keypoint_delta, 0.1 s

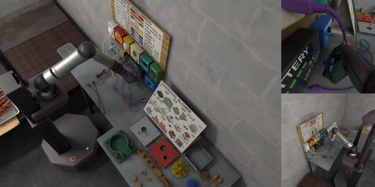R -16 1599 1056, 44 83 34, 61 0 -79, 5, tips 18 32 107, 18 59 109, 7 45 62, -10 43 56, -22 42 50. Base. Camera 1634, 1 87 50, 100 -1 0

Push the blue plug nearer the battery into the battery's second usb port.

R502500500502499498496499505t500506497i502492496m500500500r500500500l500500500 B500500500
